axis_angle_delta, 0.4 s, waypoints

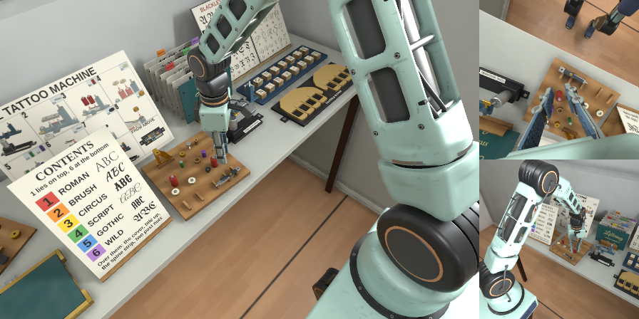R 507 -57 81, 0 0 -100, -63 77 0, 29. Base. Camera 78 279 682, 48 -44 -76, -72 -69 -5

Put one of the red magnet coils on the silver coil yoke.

position: 2.3 1.1 0.4; rotation: 0.00 0.00 1.00 24.7
base: 0.0 0.0 0.0
